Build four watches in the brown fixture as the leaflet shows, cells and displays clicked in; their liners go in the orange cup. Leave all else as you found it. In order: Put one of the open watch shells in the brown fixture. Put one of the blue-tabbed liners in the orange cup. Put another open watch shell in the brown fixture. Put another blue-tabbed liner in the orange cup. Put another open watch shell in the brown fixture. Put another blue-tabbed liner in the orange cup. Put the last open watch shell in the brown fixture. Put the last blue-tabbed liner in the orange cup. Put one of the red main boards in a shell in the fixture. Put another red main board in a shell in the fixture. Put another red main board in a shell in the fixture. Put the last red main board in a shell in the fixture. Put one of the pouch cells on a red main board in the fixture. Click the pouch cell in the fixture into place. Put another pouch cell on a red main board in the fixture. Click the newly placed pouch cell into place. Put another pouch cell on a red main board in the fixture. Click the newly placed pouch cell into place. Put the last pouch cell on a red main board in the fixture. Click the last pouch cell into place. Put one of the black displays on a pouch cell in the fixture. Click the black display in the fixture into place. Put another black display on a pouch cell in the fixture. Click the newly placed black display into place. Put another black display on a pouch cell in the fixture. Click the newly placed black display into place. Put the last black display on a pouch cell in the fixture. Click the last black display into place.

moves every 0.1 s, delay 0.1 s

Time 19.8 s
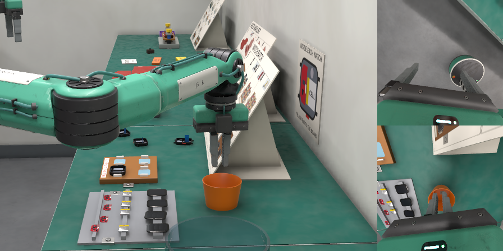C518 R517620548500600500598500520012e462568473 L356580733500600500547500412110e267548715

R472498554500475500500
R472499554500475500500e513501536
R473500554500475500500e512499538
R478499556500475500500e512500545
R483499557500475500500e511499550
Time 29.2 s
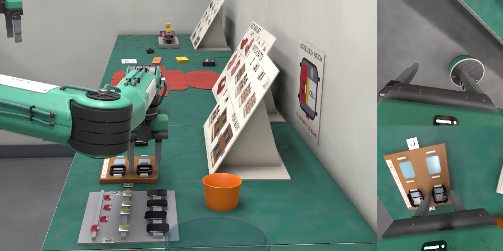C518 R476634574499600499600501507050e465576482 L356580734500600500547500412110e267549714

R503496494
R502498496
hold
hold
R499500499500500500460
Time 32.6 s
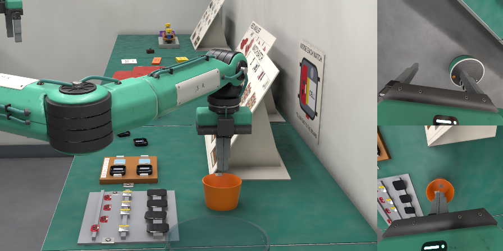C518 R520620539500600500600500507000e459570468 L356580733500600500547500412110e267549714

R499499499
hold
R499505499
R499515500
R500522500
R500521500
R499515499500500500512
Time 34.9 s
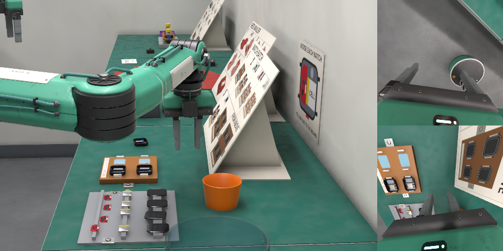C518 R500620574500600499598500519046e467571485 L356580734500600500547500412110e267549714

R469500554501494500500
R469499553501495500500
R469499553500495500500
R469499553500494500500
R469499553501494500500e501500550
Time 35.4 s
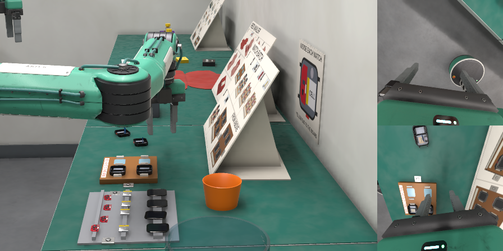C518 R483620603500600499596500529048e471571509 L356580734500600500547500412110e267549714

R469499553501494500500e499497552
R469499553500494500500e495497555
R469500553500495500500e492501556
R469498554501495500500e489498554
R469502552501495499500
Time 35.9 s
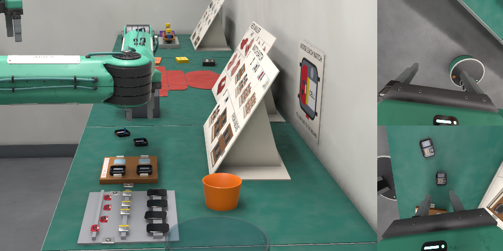C518 R466620632500600499592501539048e470570537 L355580734500600500547500412110e267548714

R470502551501495499500
R474514544
R480525534501498500500
R489526519
R496519507
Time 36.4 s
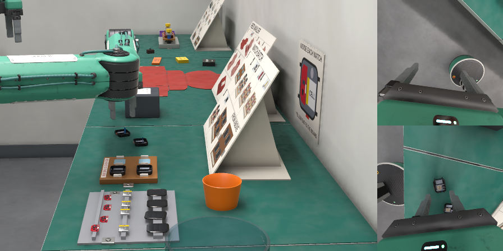C518 R453629656500600500589500545048e460575563 L355580734500600500547500412110e267548714

R500509500
R500503498500500500500
hold
hold
R499503499
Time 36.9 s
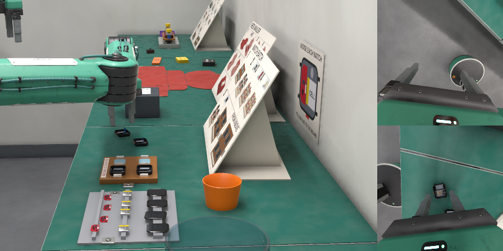C518 R453631656500600500590500545048e460576563 L355580734500600500547500412110e267548714

R499507499e499500501
R500513498e498505503
R500515499e498508501
R499513499
R499508499
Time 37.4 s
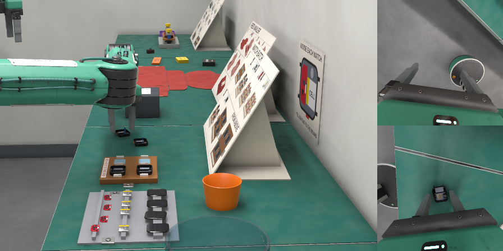C518 R453638656500600500590500545048e459579564 L356580734500600500547500412110e267549714

R500503499500500500500
hold
hold
R499499498500500500483
hold
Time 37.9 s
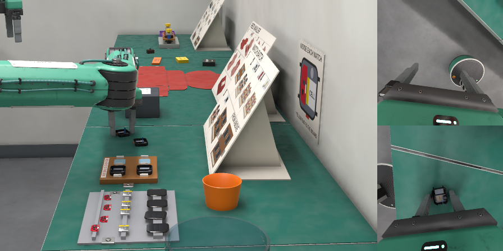C518 R453639656500600499590500545038e459579564 L355580734500600500547500412110e267548714

hold
hold
hold
R500498499500500500490
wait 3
R499489497500501500500
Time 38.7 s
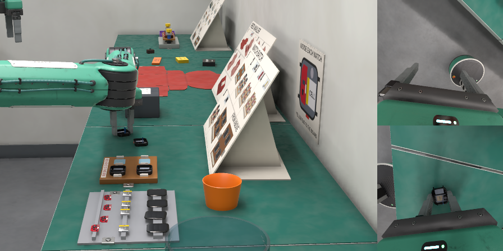C518 R453639656500600499590500545037e459579564 L355580734500600500547500412110e267548714

R500478492500503500500
R501472476500506500500
R503472458500509500500
R505481445500510500500e519492452
R505492438500511501500e518496444
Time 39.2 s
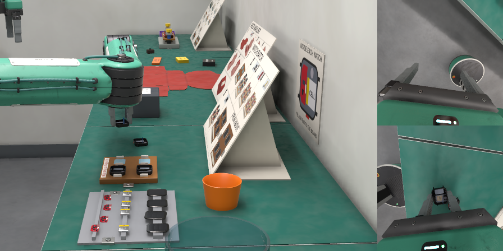C518 R454627641501600500594499533037e466574549 L356580734500600500547499412110e267548714

R504499436500511501500
R504501435499511501500
R505499435499511500500
R505500436499511500500
R504503440499509501500
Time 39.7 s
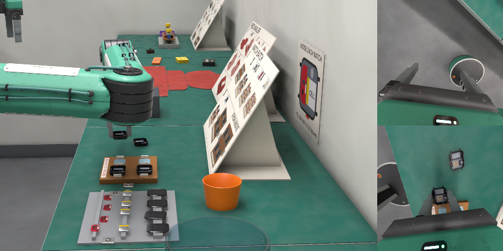C518 R457627608501600500599499514037e471575517 L355580734500600500547499412110e267549714

R504505446499507501500e496501448
R503508462500504500500
R501509479500502500500
R500507492
hold
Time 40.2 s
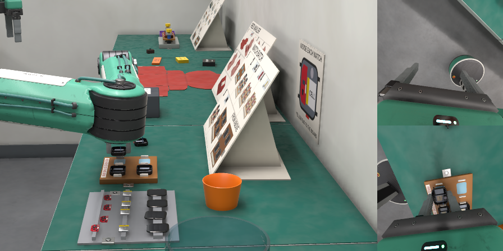C518 R458630592500600500600500507037e470576500 L355580734500600500547500412110e267549714

R500500498
hold
hold
hold
R499502499
R500505500
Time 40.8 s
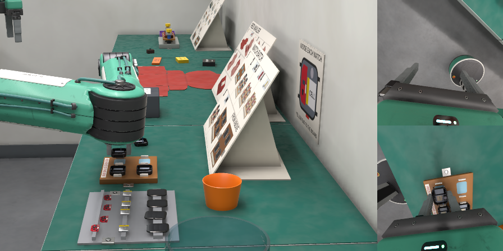C518 R459631592500600499600500507037e470577499 L356580734500600500547500412110e267549714

R500508500
R500510499
R500509499
R500506499
hold
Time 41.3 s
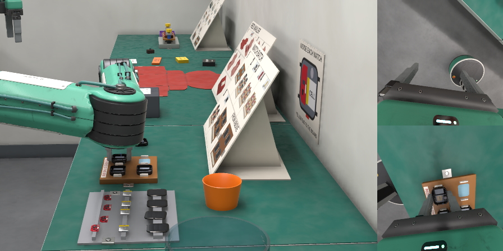C518 R459635592500600499600500507037e470579500 L356580734500600500547500412110e267549714

hold
R500499499
hold
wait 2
R499499499500500500513
hold
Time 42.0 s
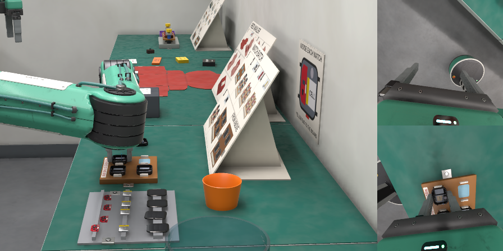C518 R459635592500600499600500507037e470579500 L356580734500600500547500412110e267549714

hold
hold
R500498498
R500493498
R501490497
R503492494
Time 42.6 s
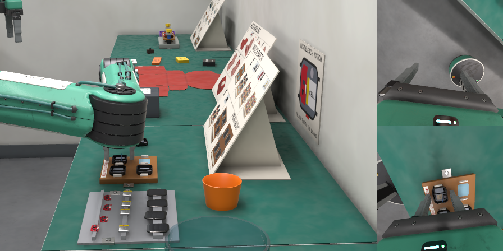C518 R459633592500600499600500507050e470578499 L356580734500600500547500412110e267549714

R504496493
hold
hold
R500499499500500500460
R500499499500500500460
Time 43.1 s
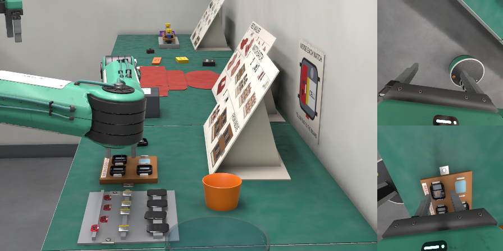C518 R460632590500600499600500507050e469578498 L356580734500600500547500412110e267549714

R500499498500500500460
R499499498500500500471
hold
hold
hold
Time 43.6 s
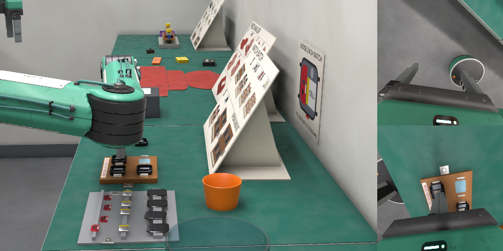C518 R460632590500600499600500507000e469577498 L355580734500600500547500412110e267549714

R500501499
R500502499
R500502499
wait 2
R500496499
R500489498
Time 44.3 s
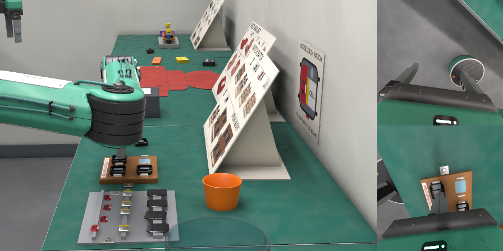C518 R460632590500600499600500507000e469577498 L355580734500600500547500412110e267548714

R504477494
R511469488
R524473477
R535482467501500500500
R542491460e489494463
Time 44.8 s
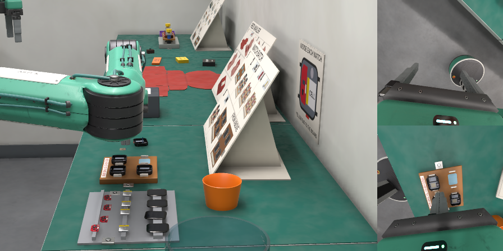C518 R467621583500600499600500507000e468572489 L355580734500600500547499412110e267549714

R543496459e489493468
R544498459
R544498460500500499500
R544498460
R544499459
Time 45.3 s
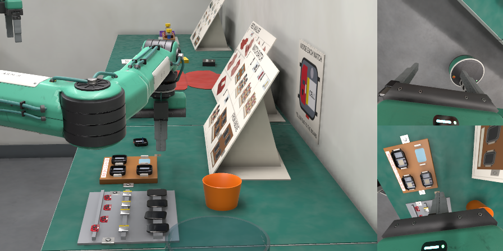C518 R491619563500600500600500507000e462571473 L356580734500600500547499412110e267549714

R544499459
R543499460e493496487
R540499462
R535499467
R525501476
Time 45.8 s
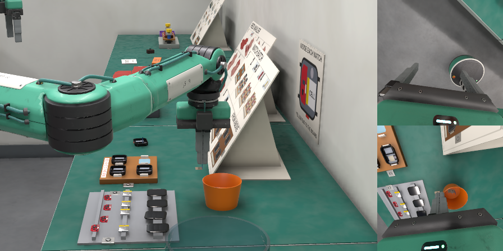C518 R511619544499600500600501507000e459570467 L356580733500600500547500412110e267549714

R515502486
R507501494
R502499498
hold
hold
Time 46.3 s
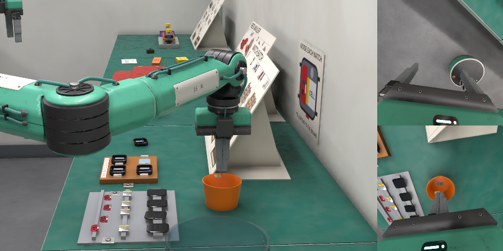C518 R519620537500600499600500507000e458570467 L356580733500600500547500412110e267549714

hold
hold
R498510498501500500500
R497520497
R498523497
R500519499500500499512
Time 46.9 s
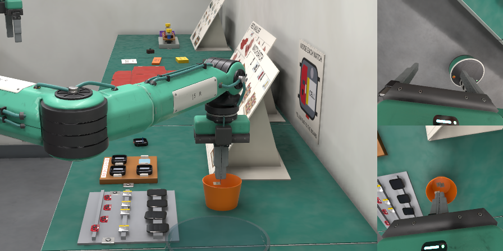C518 R519626536500600500600500507000e458572466 L356580733500600500547500412110e267549714

R500511500
R499503500
hold
hold
R499499499
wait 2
R499491499
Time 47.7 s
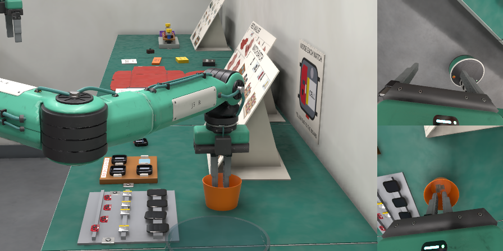C518 R519629536500600500600500507012e457573466 L356580733500600500547500412110e267549714

R498482501
R493477513e504491506
R486479526500499500500
R478485541500498500500
R473493552500497501536
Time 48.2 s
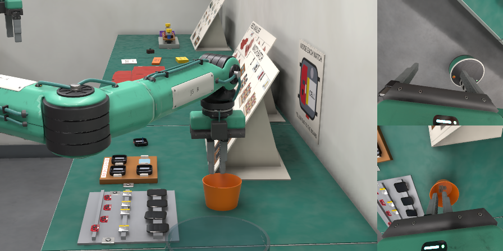C518 R515621544501600500600499508012e460570470 L356580733500600500547500412110e267548714

R470498557500497501500e516500533
R470499557500497500500e516498536
R470499557500497500500
R470499556500497500500
R471499557500497500500
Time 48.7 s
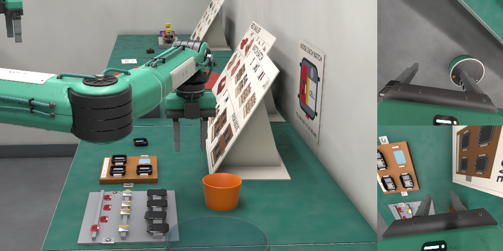C518 R501620571500600500599500513048e466570484 L356580733500600500547500412110e267549714

R471500556500497500500
R470500556501497500500e509501550
R471499556501497500500e506500549
R471498556501497500500e504498554
R471500555500497500500e501499556
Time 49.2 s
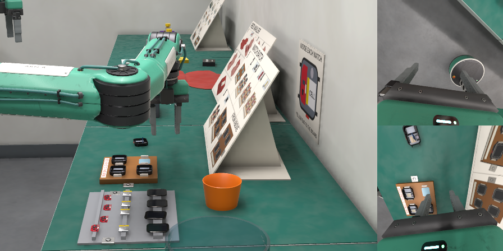C518 R486620601500600500598500518048e471571509 L356580734500600500547500412110e267548714

R471500555500497500500e497502555
R472502554501497500500e495502555
R475514547e493506546
R480525537
R489523522
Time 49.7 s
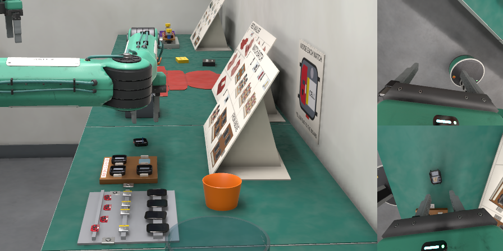C518 R470624632500600500597500523048e469573541 L355581734500600500547499412110e267549714

R495519507
R500510500
hold
R500500499500499500500
R499499499
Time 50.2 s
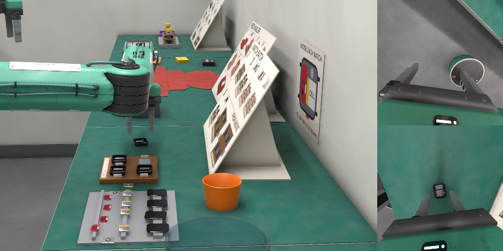C518 R468631636500600500597500523048e468576543 L356580734500600500547500412110e267549714

hold
R499499499
R500503498
R500508498
R500514498
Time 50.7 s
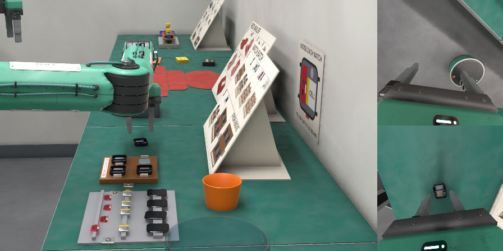C518 R468632636500600500597500524048e468577543 L355580734500600500547500412110e267549714

R499516498
R499513498
R499508499
R500504499
hold
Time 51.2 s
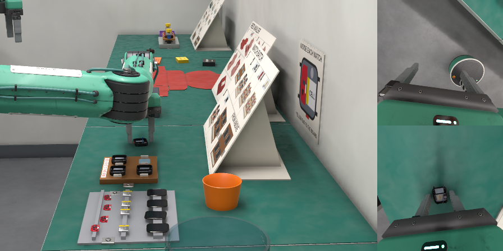C518 R468639636500600500597500524048e467581543 L356580734500600500547500412110e267549714

hold
R499498499500501500483
hold
hold
hold
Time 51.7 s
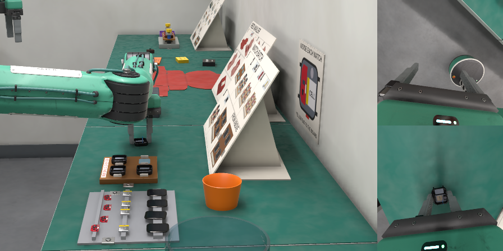C518 R468639636500600500597500523037e467580543 L356580734500600500547500412110e267549714

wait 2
R500491497500500500490
R500482494500501500500
R502473482500503500500
R504471468500505500500e507485473
R506478455500506500500e508487458
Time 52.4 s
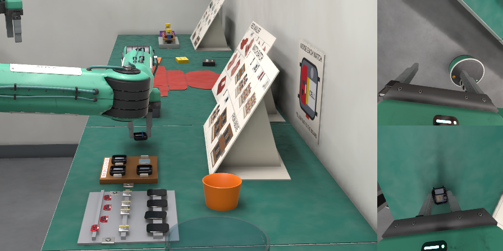C518 R468631631500600500598500520037e470576536 L355580734500600500547499412110e267549714

R507490447500506500500
R507499443500506501500
R507499444500506501500
R506502448499505500500
R505505456499503500500
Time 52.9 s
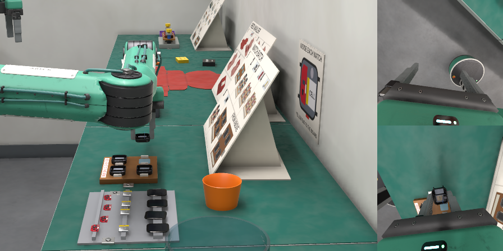C518 R472627604500600500600500509037e471575508 L356580734500600500547500412110e267549714

R504507471
R502508484500501500500
R500505493
hold
hold
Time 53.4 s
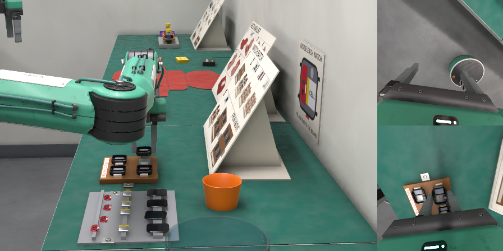C518 R474630593501600500600499507037e470577500 L356580734500600500547499412110e267549714

hold
R500502499
R500506499e500500501
R500510499500500501500
R500511498
R500510498
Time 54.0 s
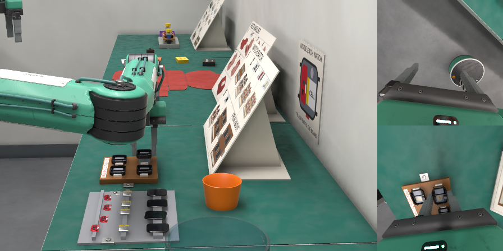C518 R474633593500600500600500507037e470578500 L355580734500600500547500412110e267549714

R500506499
hold
hold
hold
R500501499500500500513
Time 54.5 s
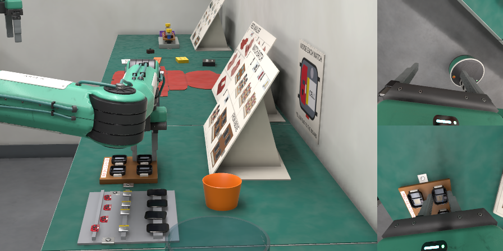C518 R474635593500600500600500507037e470578500 L355580734500600500547500412110e267549714

hold
hold
hold
R499496498
R500491497
R502489496
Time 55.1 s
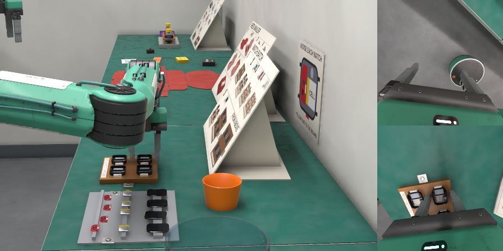C518 R474635593500600499600500507050e470578500 L356580734500600500547500412110e267549714

R504493494
R504497493
hold
hold
R499499499500500500460
